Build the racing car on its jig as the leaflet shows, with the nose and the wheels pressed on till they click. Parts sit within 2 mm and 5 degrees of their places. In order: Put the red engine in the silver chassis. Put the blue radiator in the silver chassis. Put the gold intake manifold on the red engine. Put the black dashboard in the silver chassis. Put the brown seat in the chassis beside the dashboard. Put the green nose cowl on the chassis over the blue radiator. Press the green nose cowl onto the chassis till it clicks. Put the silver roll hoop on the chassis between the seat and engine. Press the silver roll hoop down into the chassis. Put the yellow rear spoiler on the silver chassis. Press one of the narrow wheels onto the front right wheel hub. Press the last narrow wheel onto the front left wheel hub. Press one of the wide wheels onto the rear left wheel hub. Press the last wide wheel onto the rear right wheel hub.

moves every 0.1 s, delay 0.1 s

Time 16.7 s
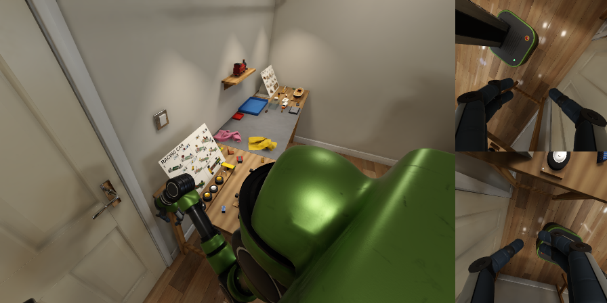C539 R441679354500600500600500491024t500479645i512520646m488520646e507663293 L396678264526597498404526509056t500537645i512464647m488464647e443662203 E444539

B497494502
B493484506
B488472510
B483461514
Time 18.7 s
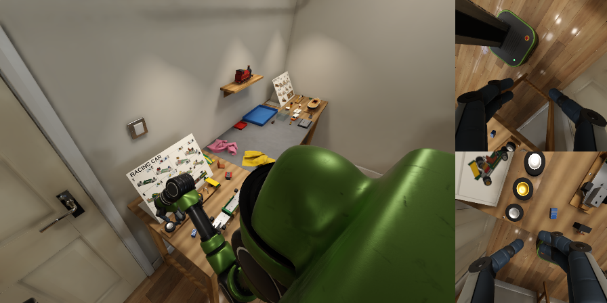C539 R442678355500600501600500491024t500479645i512520646m488520646e508663294 L396679265526596498404527509056t500537645i512464647m488464647e444663204 E444539

R503500502 B502461500
B502457501
B502452501
B502447500
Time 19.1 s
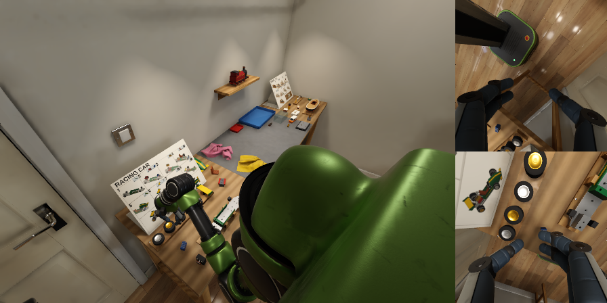C539 R441679355500600500600500491024t500479645i512520646m488520646e506663291 L396679264526597498404526509056t500537645i512464647m488464647e442662202 E444539

B503443500
B503440500
B503437500
B503435501
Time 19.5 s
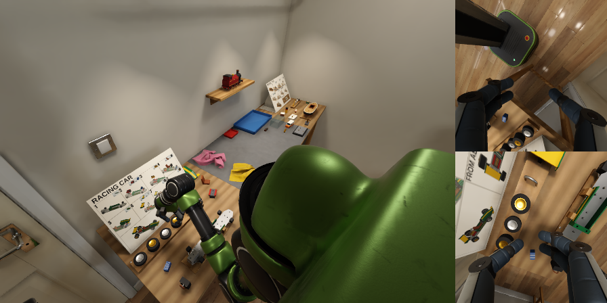C539 R441679355500600500600500491024t500479645i512520646m488520646e505663290 L396679264526597498404526509056t500537645i512464647m488464647e442662201 E444539

B503434501
B503434500
B503434500
B503435501
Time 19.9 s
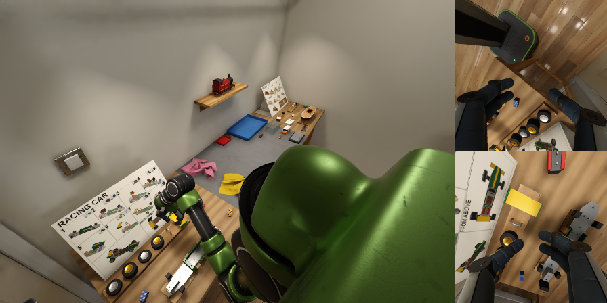C539 R441679355500600500600500491024t500479645i512520646m488520646e505663290 L396678264526597498404526509056t500537645i512464647m488464647e441662200 E444539

B503436501
B503438500
B503442500
B503446500
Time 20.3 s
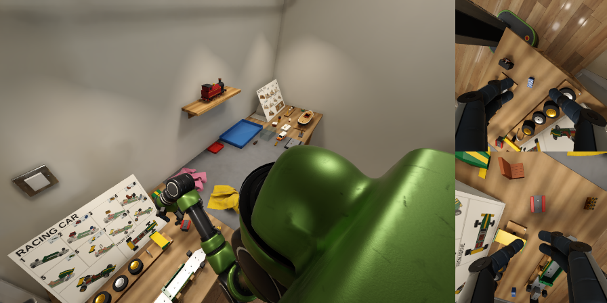C539 R441679354500600500600500491024t500479645i512520646m488520646e505663290 L396678264526597498404526509056t500537645i512464647m488464647e441662200 E444539

B502450500
B502455500
B502461501
B502466501
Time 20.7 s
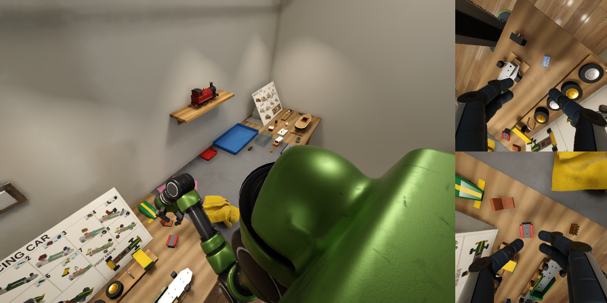C539 R441679354500600500600500491024t500479645i512520646m488520646e505662290 L395678264526597498404526509056t500537645i512464647m488464647e442662201 E444539

B501472500
B501479500
B500487500
B500494500
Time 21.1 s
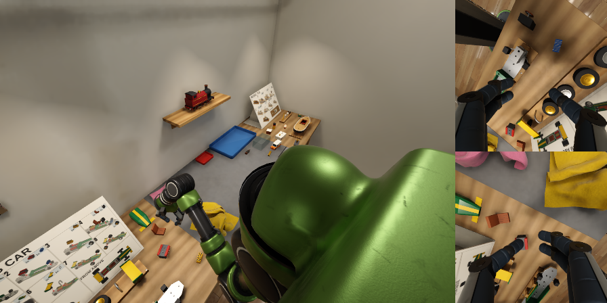C539 R441679354500600500600500491024t500479645i512520646m488520646e506662291 L395678263526597498404526509056t500537645i512464647m488464647e442662202 E444539

hold
hold
hold
hold
